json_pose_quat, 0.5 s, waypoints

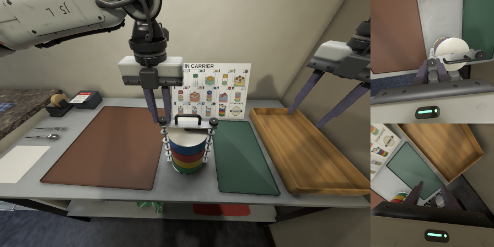R 411 -340 273, 0 0 -100, -80 -60 0, 60. L 426 68 249, 0 0 -100, -5 -100 0, 27. Base. Head 0 45. Camera 151 -1 502, 71 0 -71, 0 -100 0
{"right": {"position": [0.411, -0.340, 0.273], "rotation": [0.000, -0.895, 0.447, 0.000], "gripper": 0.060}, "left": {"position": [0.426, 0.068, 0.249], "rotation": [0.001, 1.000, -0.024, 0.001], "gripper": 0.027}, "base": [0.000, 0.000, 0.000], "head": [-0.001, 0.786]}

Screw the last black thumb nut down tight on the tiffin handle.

{"right": {"position": [0.411, -0.339, 0.274]}, "left": {"rotation": [0.002, 0.892, -0.452, 0.001], "gripper": 0.021}, "head": [0.003, 0.779]}
